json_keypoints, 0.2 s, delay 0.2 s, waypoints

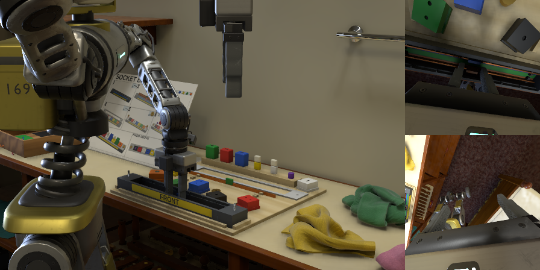R 313 -345 1229, 0 0 -100, 0 -100 0, 110. L 199 324 820, 0 0 -100, 74 -68 0, 37. Base. Camera 273 -1180 1361, 0 97 -24, 100 0 0
{"right": {"points": [312.6, -345.2, 1348.6, 312.7, -280.2, 1228.6, 312.5, -410.2, 1228.6]}, "left": {"points": [199.1, 323.9, 940.0, 219.8, 304.3, 819.9, 177.6, 343.2, 820.0]}, "base": [0.0, 0.0, 0.000]}

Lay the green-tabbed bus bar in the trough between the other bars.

{"left": {"points": [198.5, 324.2, 956.1, 220.3, 304.8, 836.2, 178.0, 343.5, 835.9]}}
